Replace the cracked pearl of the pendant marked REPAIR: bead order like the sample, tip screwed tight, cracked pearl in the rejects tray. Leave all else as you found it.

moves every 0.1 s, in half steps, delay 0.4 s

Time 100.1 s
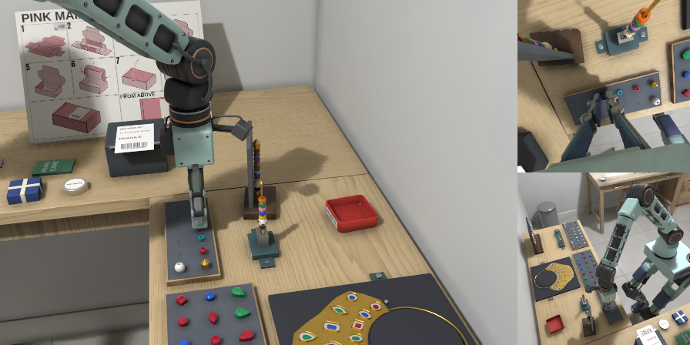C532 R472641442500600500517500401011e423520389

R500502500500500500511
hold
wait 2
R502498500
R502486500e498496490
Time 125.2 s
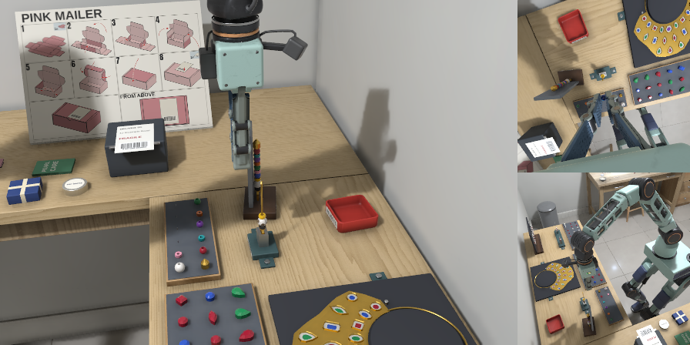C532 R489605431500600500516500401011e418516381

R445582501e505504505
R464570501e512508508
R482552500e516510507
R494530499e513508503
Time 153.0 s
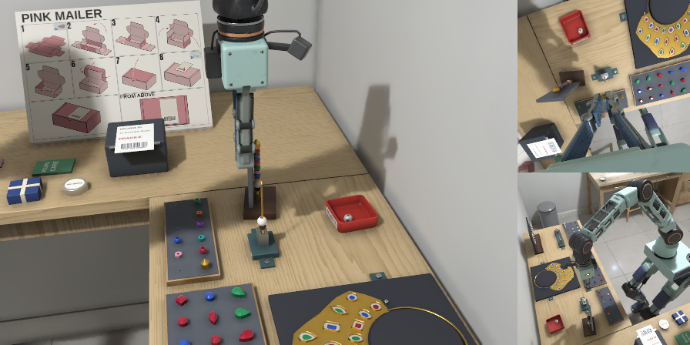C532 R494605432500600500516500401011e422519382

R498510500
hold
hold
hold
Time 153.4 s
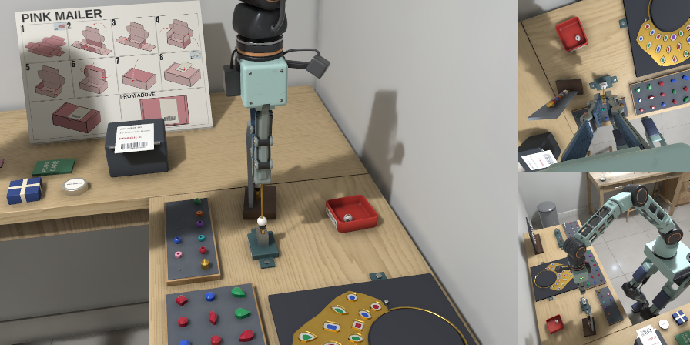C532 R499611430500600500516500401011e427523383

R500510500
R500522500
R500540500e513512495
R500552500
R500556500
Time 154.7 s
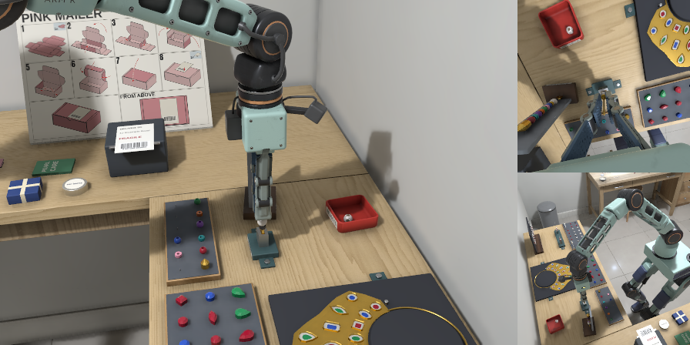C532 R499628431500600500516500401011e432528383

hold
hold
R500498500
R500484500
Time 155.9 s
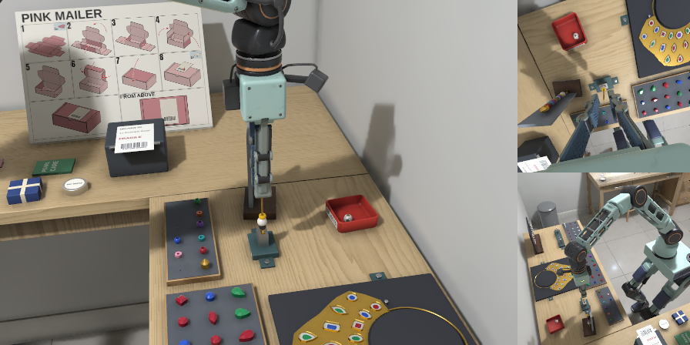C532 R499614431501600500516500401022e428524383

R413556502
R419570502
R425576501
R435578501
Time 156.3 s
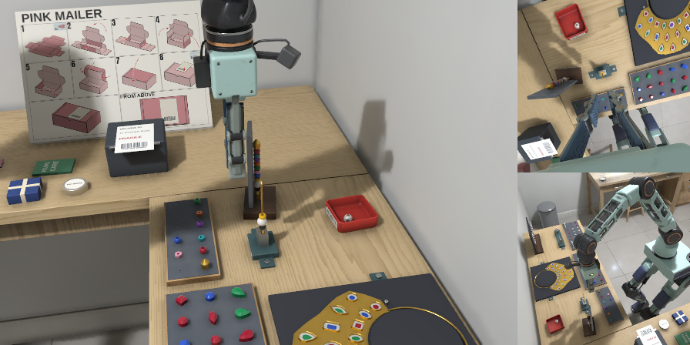C532 R487608431501600500516500401022e420517380

R447578501
R469560500
R488540500
R496520501
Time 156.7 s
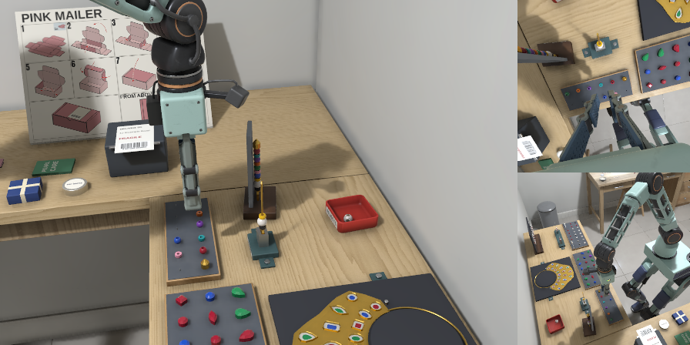C532 R469624431501600500516500401022e412511380

R498508498
hold
hold
R502512502
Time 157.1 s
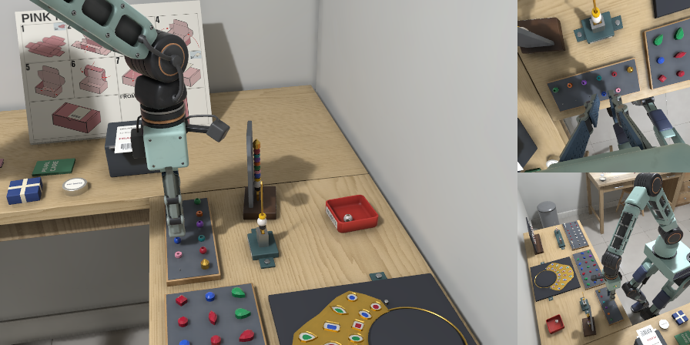C532 R463636432500600500516500401022e413513382

R500524502
R500526500
R500520500
hold
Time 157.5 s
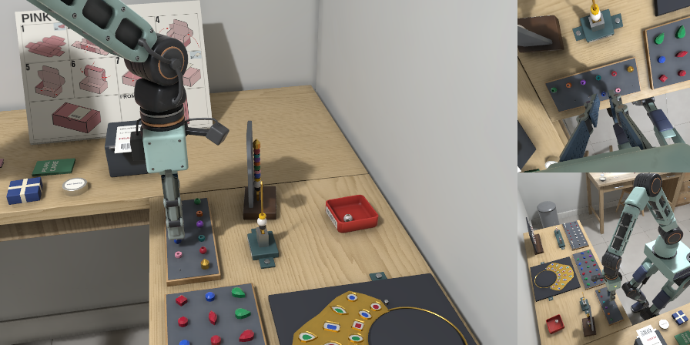C532 R463636431500600500516500401022e414513382

R500504500
hold
hold
R500500500500500500484
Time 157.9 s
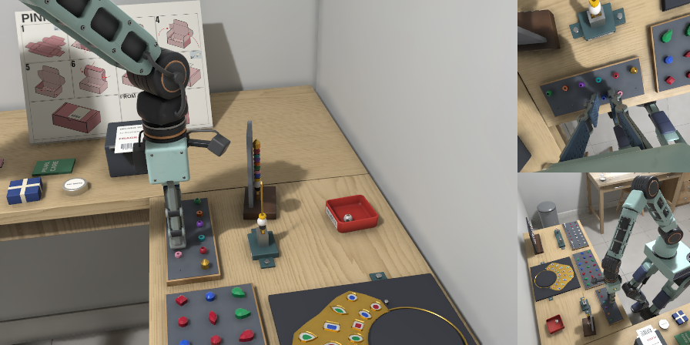C532 R463642432500600500516500401022e417515383

hold
hold
hold
hold
hold
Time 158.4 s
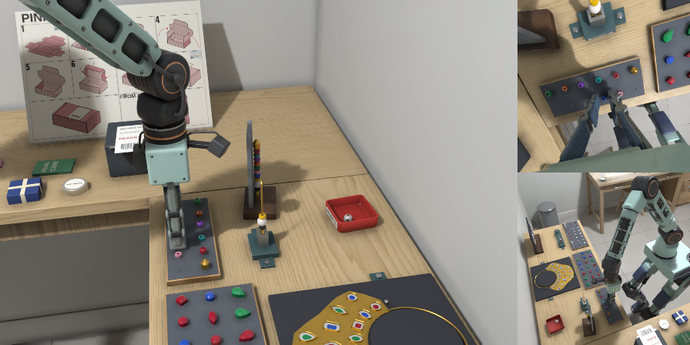C532 R463642432500600500516500401018e417515383

R500496500
R500484500
R502468500e487492488
R512446500
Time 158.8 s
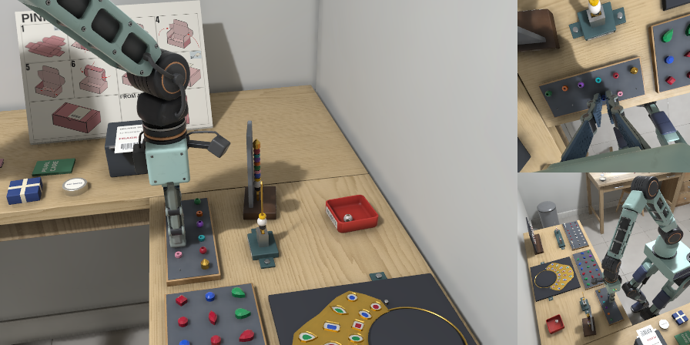C532 R463642432500600500516500401011e417515383

R526426499
R541416500
R557416499
R567420500
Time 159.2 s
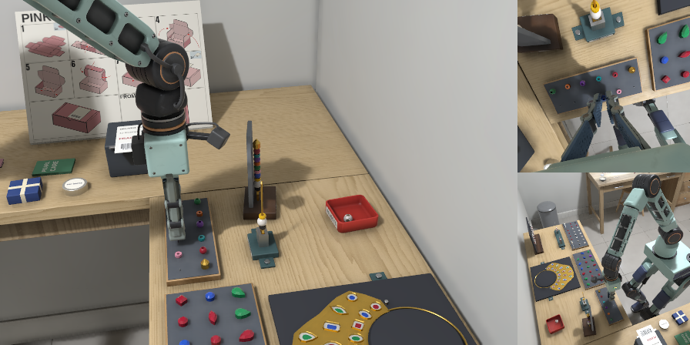C532 R464638432500600500516500401011e415514382

R571426500
R580434500
R586444499
R579476498
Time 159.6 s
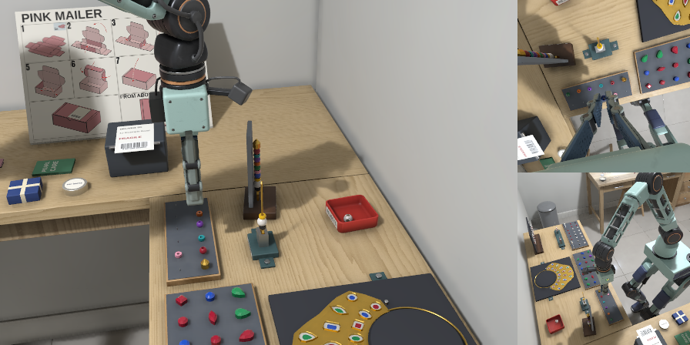C532 R474618431500600500516500401011e412512380

R569502498e552542506
R543526499
R520536500
R504530501
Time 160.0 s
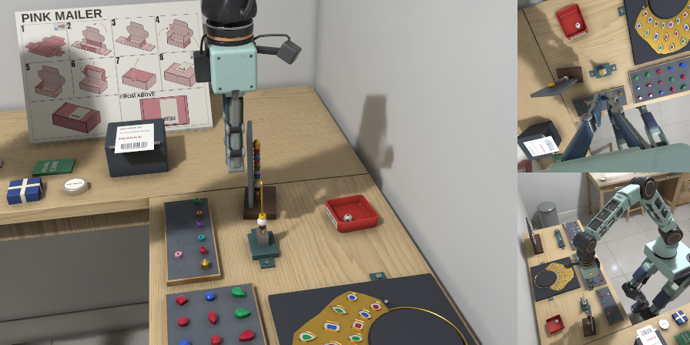C532 R491605431500600500516500401011e419516381

R500520500
hold
R500504500
hold
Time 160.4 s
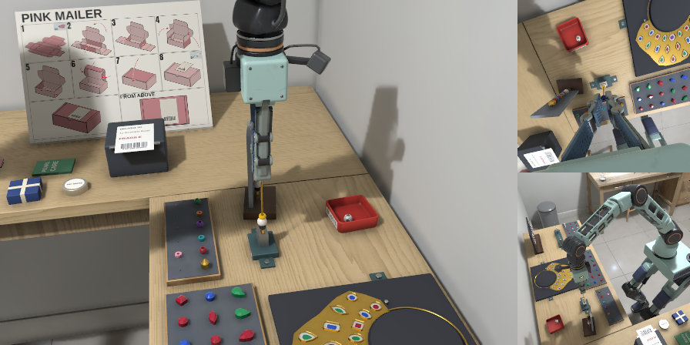C532 R499610431500600500516500401011e427523382

hold
R500516500
R500534500
R500554500
R500562500
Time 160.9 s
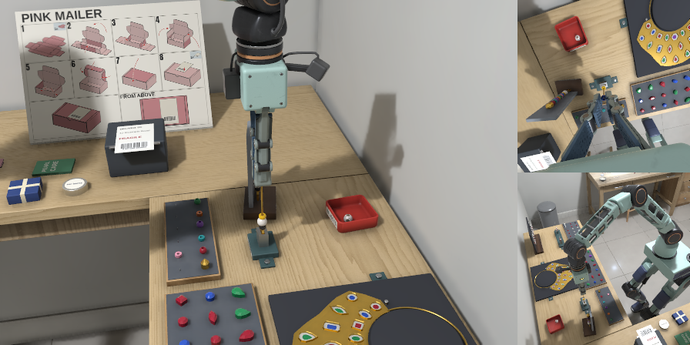C532 R499612431500600500516500401011e428524382

R500554500
R500536500
R500516498
hold
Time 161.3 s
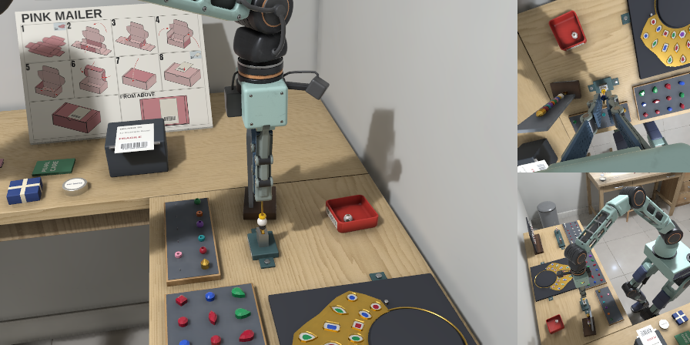C532 R499621431500600500516500401011e429525382

hold
hold
hold
R500500500500500500511
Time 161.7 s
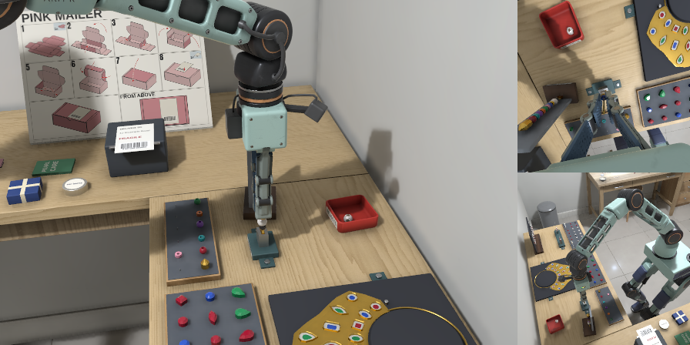C532 R499627431500600500516500401011e432528383

hold
hold
hold
R500492500
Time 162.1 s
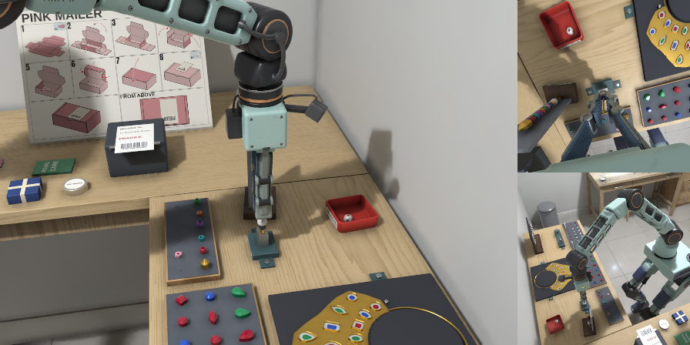C532 R499627430500600500516500401011e432527383

R500476500
R500452500
R500428500
R494418499
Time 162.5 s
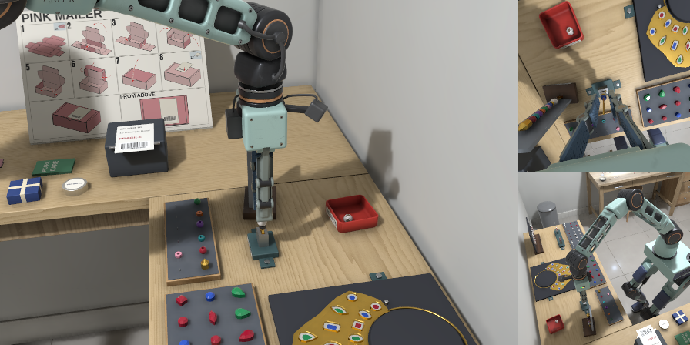C532 R499627430500600500516500401022e432527383

R483428497
R463454491e466470484
R440486486e456462476
R425518481
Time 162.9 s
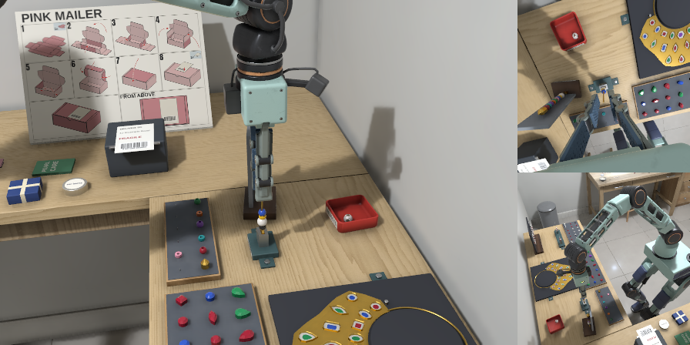C532 R499615430500600500516500401022e429525383

R419546482
R419566482
R427572480
R435576483
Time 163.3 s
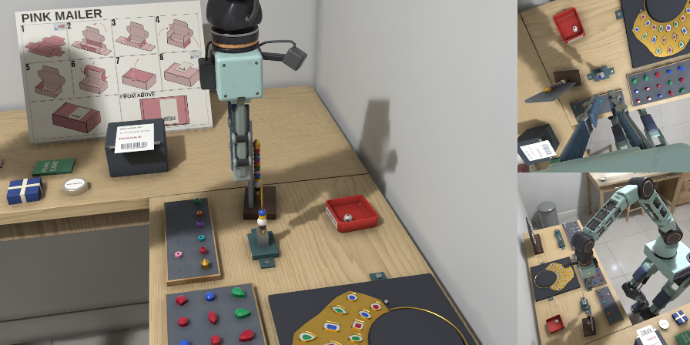C532 R489608428501600500516500401022e420517380

R444578487
R462568492
R481552496
R494532499
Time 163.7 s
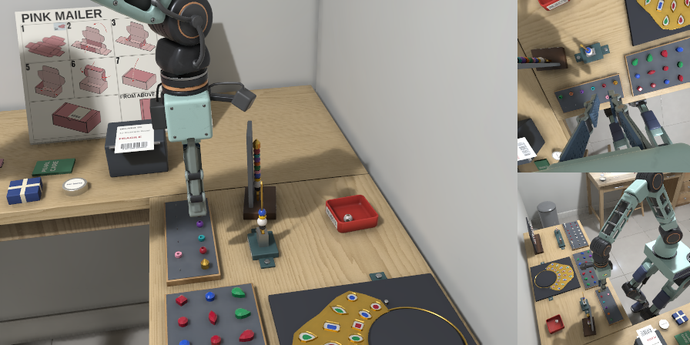C532 R472622424501600500516500401022e411511377

hold
hold
R500498500
hold
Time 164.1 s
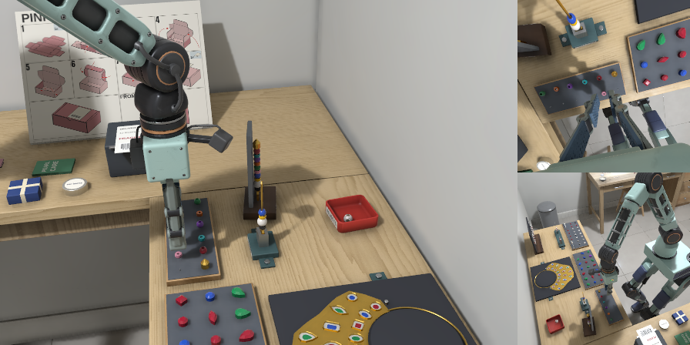C532 R465636423500600500516500401022e412511378

R500508500
R500520500
R500526500
R500522500
R500514500
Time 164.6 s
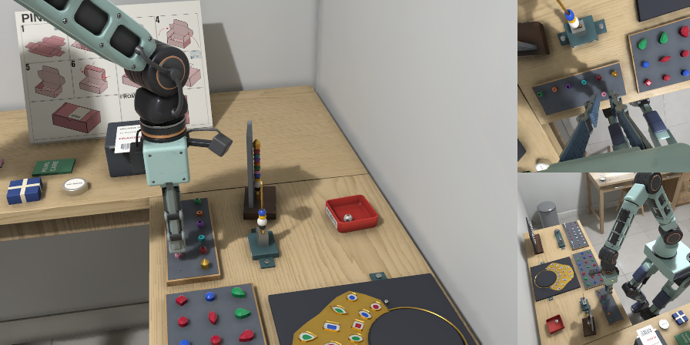C532 R465636423500600500516500401022e412512378

R500506500
hold
hold
R500500500500500500484
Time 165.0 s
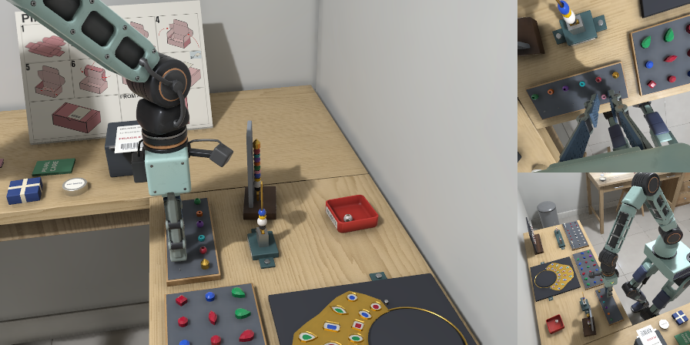C532 R465641423500600500516500401022e415513379

hold
hold
hold
hold
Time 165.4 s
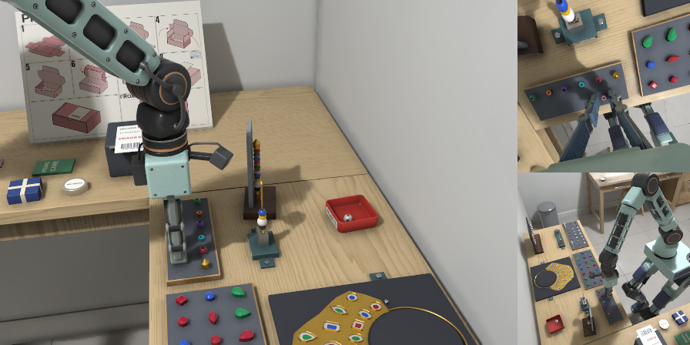C532 R465642423500600500516500401022e416514379

hold
R500498500
R500486500
R502468500
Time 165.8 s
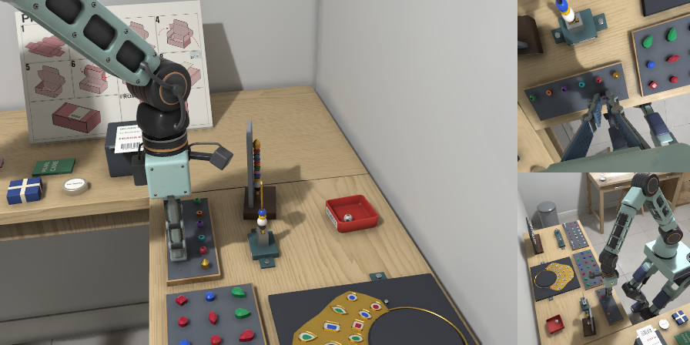C532 R465642423500600500516500401011e416514379

R511444502
R524426505e479488488
R539418510
R556416513
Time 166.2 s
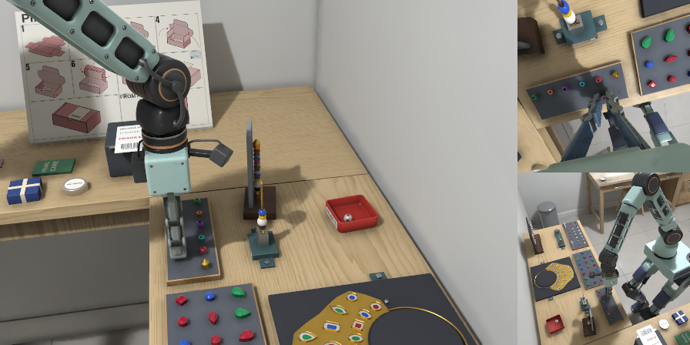C532 R465640423500600500516500401011e415513379

R562420516
R569424517
R575434519
R582446522
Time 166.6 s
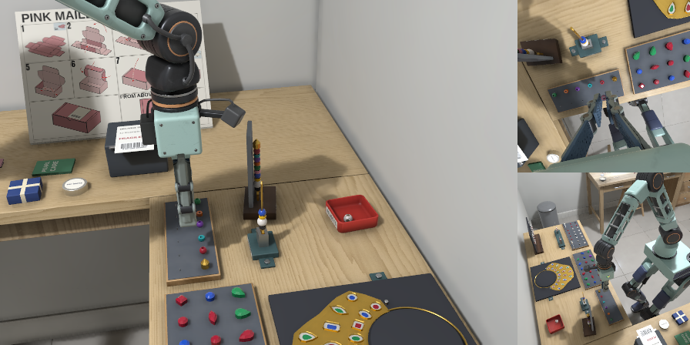C532 R470626424500600500516500401011e410511377

R579474518
R568502515
R543526512
R520536506
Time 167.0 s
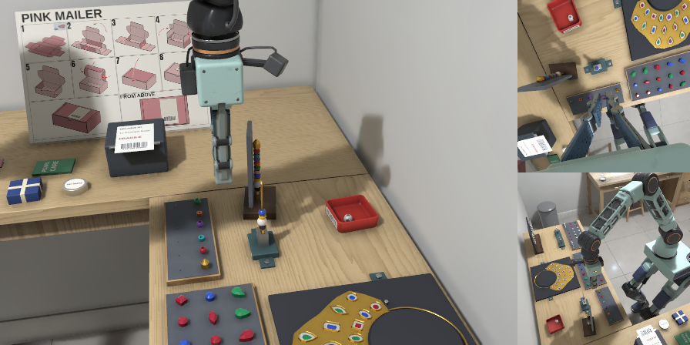C532 R487607428500600500516500401011e416514379

R504532501
R500520500
R500510500
hold
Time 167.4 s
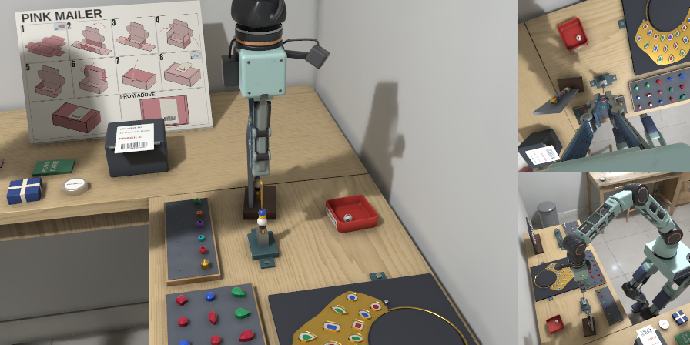C532 R499608431499600500516500401011e426522383

hold
hold
R500512500e507506493
R500528500
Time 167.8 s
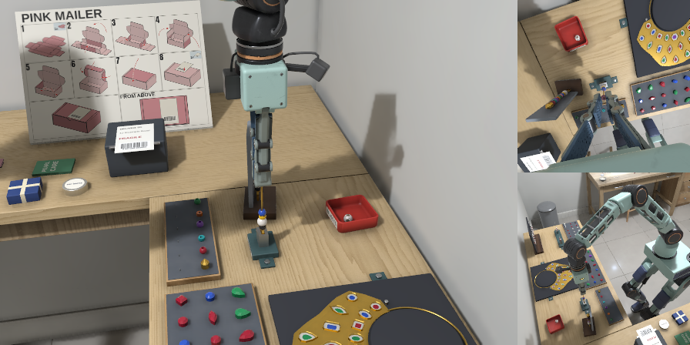C532 R499612431500600500516500401011e427523383

R500544498
R500552500
R500546500
R500530500
R500512500
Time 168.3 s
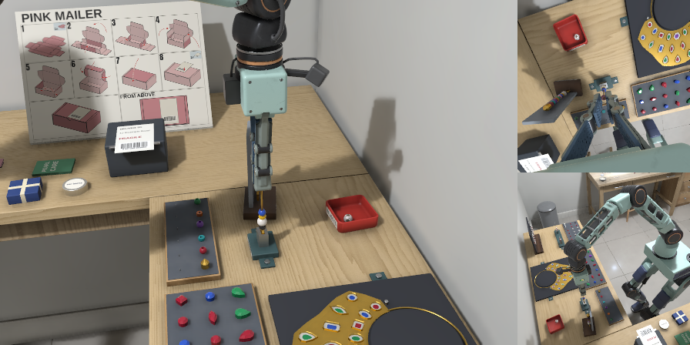C532 R499615430500600500516500401011e429524382

R500504500
hold
hold
R500500500500500500511
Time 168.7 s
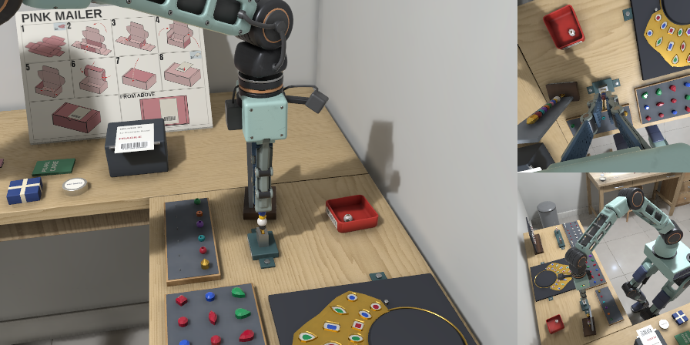C532 R499624431500600500516500401011e431527382

hold
hold
hold
hold
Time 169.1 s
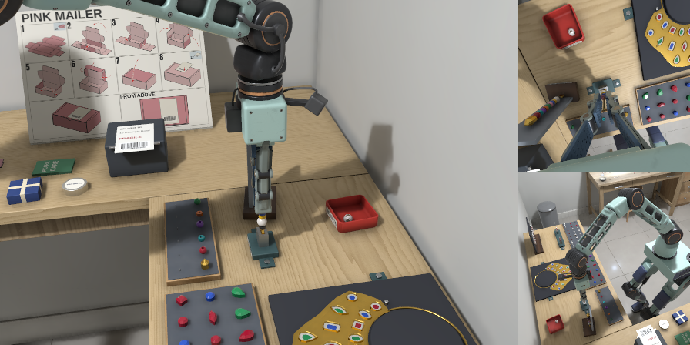C532 R499625431500600500516500401011e431527382

hold
R500490500
R500476500
R500452500
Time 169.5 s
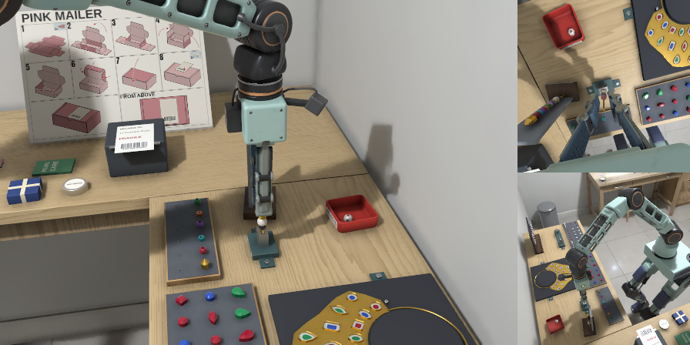C532 R499625431500600500516500401022e431527382

R500430500
R491424508
R478440523
R461472539
